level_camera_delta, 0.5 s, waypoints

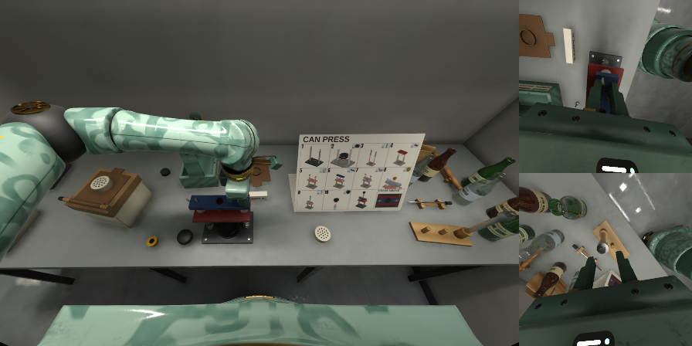R 709 415 218, -1 100 -1, -50 -1 -87, 38. L -46 433 254, 0 100 0, -6 0 -100, 16. Base. Head 0 52. Camera 1427, 0 78 62, 100 0 0

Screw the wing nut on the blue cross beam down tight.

R500500500 L500499500501581499484 B500500500
